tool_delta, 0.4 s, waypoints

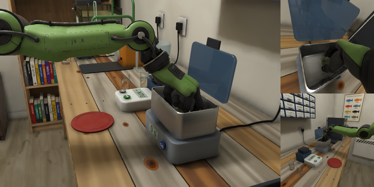R 110 297 594, 6 99 16, 91 1 -41, 37, tips 15 20 124, 23 72 125, 6 73 125, -10 40 61. Camera 387, 0 38 92, 100 -1 0

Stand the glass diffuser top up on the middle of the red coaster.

R510500441499500503485t501513497i499494499m500492498r500501497
